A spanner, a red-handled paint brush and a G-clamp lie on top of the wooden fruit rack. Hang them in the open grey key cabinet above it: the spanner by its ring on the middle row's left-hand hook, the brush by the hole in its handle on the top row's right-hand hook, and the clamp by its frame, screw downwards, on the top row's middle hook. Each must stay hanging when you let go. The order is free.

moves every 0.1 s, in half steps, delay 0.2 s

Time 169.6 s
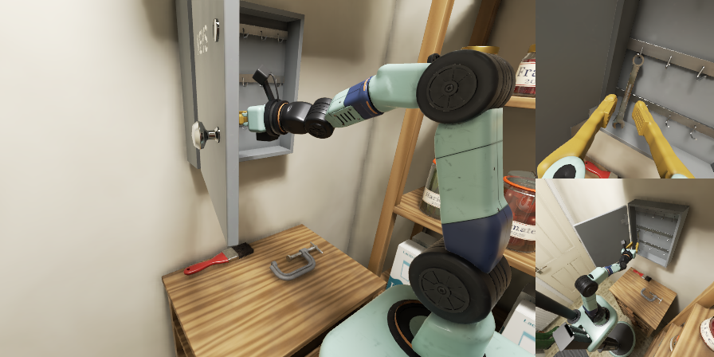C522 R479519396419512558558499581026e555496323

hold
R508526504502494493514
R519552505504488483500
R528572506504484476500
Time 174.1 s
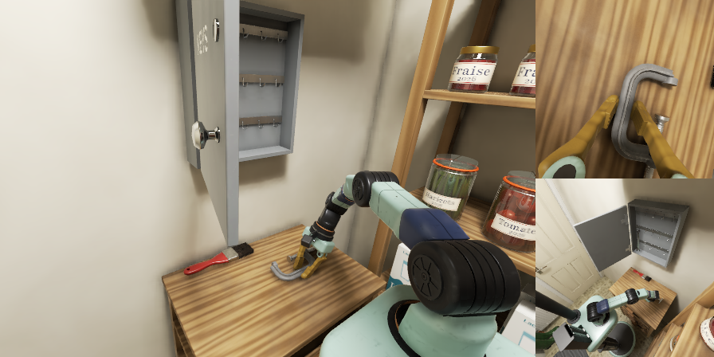C522 R532630400464592486445491583021e557546367

R498486501
R498466501498502501500
R498448501500506503500
R499436498501510504500
R494424499502518509500
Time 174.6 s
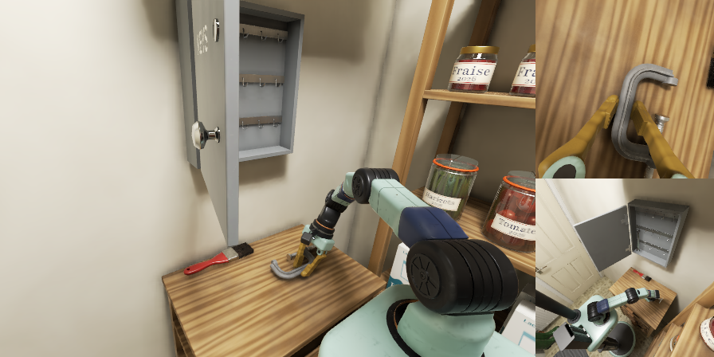C522 R532627400464592486445491583021e557543367

R490412500502524512500
R483404498503526513500
R477396498504528515500
R473394496506530516500
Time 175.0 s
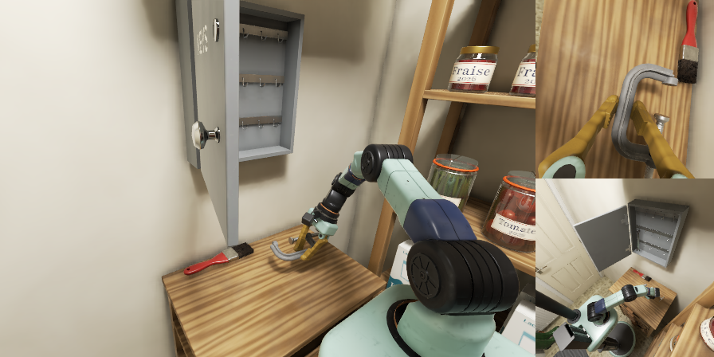C522 R531612400458590492457488590021e559529363

R469392494507530518500
R468392493507530518500
R468394493508530519500
R468394490509530521500
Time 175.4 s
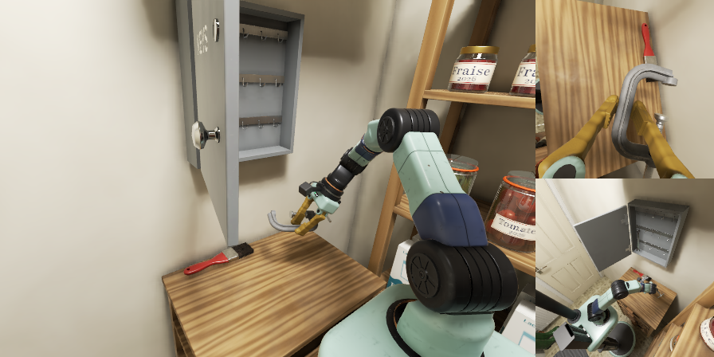C522 R525589400448585507480481596021e559512352

R468394490509530521500
R467398488508530522500
R472424492508524519500
R487464497
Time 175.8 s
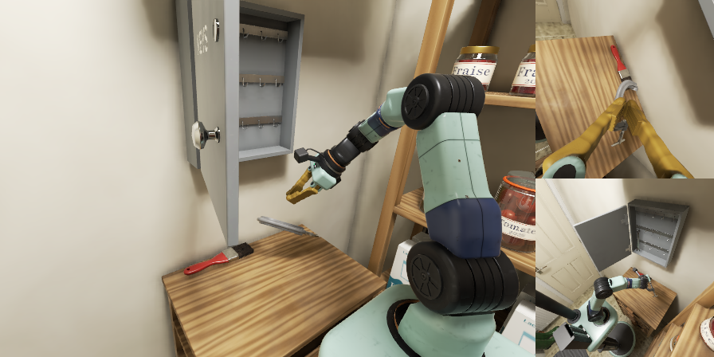C522 R518566398441577525506473596000e560500337

hold
hold
hold
hold
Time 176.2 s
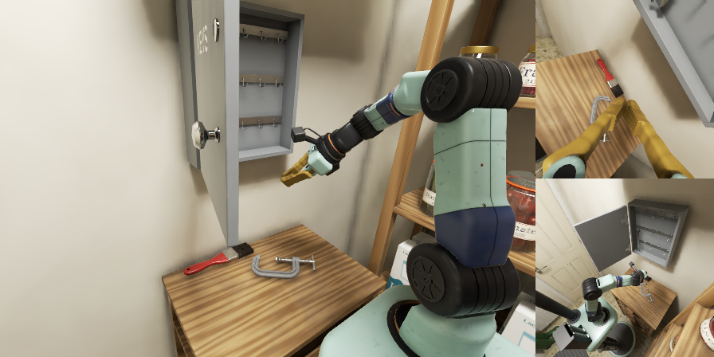C522 R515556396438570535519470594000e560497329

R499500498
R499510498499500498540
R498534501493498495500
R497558505490496490500
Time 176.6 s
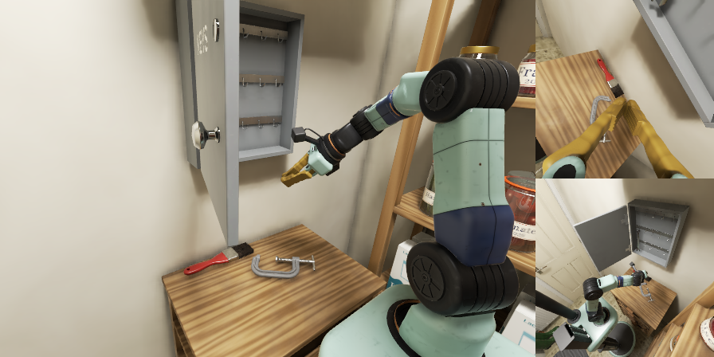C522 R515557397438570534519471594000e560497329

R495578507484496487500
R494590505483496486500
R494598502484496484500
R496602501483496483500
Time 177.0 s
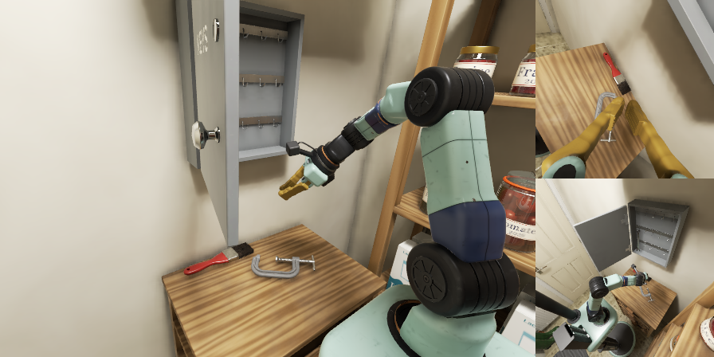C522 R514568397442577527515477596014e558500336

R496604498483496483500
R497604497484496484500
R499602496486496486500
R499596496489498486500
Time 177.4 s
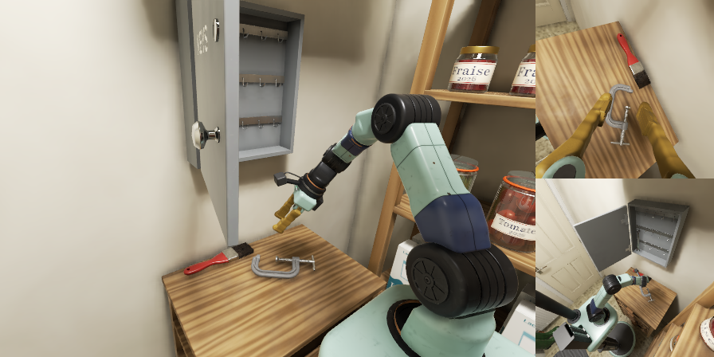C522 R513590398451586515509488599040e553510349

R499586496491498489500
R499572496492498491500
R502558499495500494500
R502540499498500494500
